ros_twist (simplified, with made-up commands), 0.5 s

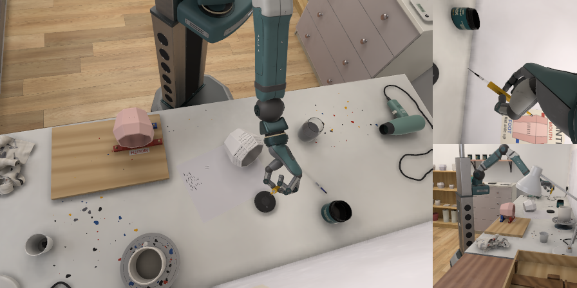R 620 -441 209, 21 -76 -62, 97 7 24, 3, tips 18 31 106, 19 55 108, 6 42 69. Base. Camera 515 -713 891, -15 37 -91, 78 61 12

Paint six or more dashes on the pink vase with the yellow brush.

twist: {linear: {x: -0.217, y: -0.041, z: -0.092}, angular: {x: 0.10, y: -0.03, z: -0.32}}
gripper: {position: 0.001}
thumb: {thumb_x: 0.000, thumb_y: 0.000, thumb_z: 0.000}
index: {index_x: 0.000, index_y: 0.000, index_z: 0.000}
middle: {middle_x: 0.000, middle_y: 0.000, middle_z: 0.000}
cmd_vel: {linear: {x: 0.000, y: 0.000}, angular: {z: 0.000}}
